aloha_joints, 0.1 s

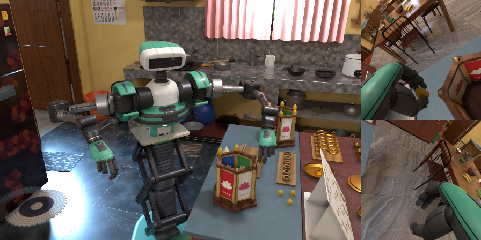R joints 102 104 -89 122 92 -63 3, 397 -400 331, 0 0 -100, 96 26 0, 34, tips 15 22 124, 24 71 125, 6 71 125, -10 40 66, -21 39 60. L joints 80 72 -77 101 96 -54 -14, 514 273 269, 0 -2 -100, -76 65 -1, 15, tips 14 -34 124, 22 -64 126, 2 -64 127, -10 -40 66, -21 -39 59. Torso joints 316. Base. Camera 1491 -624 1031, -82 41 -40, 45 89 -2
[1.403, 1.254, -1.351, 1.769, 1.673, -0.949, -0.253, 0.16, 0.014, -0.034, 0.124, 0.022, -0.064, 0.126, 0.002, -0.064, 0.127, -0.010, -0.040, 0.066, -0.021, -0.039, 0.059, 1.778, 1.821, -1.550, 2.124, 1.597, -1.092, 0.046, 0.35, 0.015, 0.022, 0.124, 0.024, 0.071, 0.125, 0.006, 0.071, 0.125, -0.010, 0.040, 0.066, -0.021, 0.039, 0.060, 0.316, 0.000, 0.000, 0.000]

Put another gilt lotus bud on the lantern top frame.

[1.435, 1.224, -1.339, 1.901, 1.556, -0.976, -0.011, 0.00, 0.014, -0.047, 0.120, 0.021, -0.059, 0.125, 0.003, -0.057, 0.124, -0.010, -0.040, 0.065, -0.021, -0.039, 0.060, 1.778, 1.821, -1.550, 2.124, 1.597, -1.091, 0.046, 0.36, 0.015, 0.022, 0.124, 0.024, 0.071, 0.125, 0.006, 0.072, 0.125, -0.010, 0.040, 0.066, -0.021, 0.039, 0.059, 0.316, 0.000, 0.000, -0.001]
